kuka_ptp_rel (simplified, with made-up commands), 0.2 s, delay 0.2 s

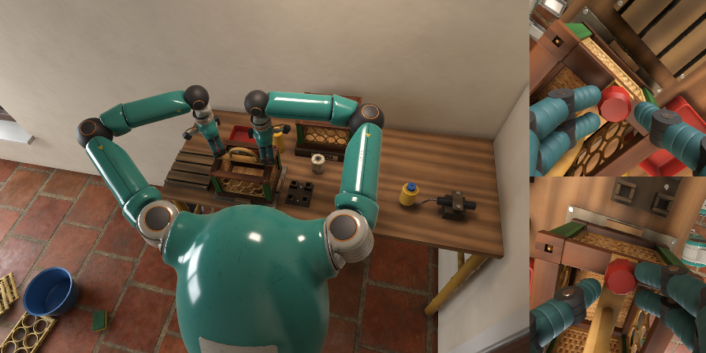R joints 117 39 -66 104 100 -98 -100, 415 14 186, 1 -1 -100, -98 -20 -1, 25, tips 0 -21 145, 12 21 147, -12 21 146. L joints 121 77 -83 117 -72 87 101, 439 198 185, 0 0 -100, 82 58 0, 25, tips 0 21 145, 12 -21 147, -12 -21 147. Torso joints 414. Base. Camera -303 -187 1106, 56 18 -81, 13 -98 -13

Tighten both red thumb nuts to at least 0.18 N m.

R: PTP_REL {A1 -0.70, A2 -0.36, A3 0.36, A4 0.11, A5 -0.58, A6 -0.28, A7 -21.79}
R: GRIP(24.8)
L: PTP_REL {A1 1.48, A2 0.12, A3 -2.50, A4 0.37, A5 0.10, A6 -1.41, A7 22.40}
L: GRIP(24.6)
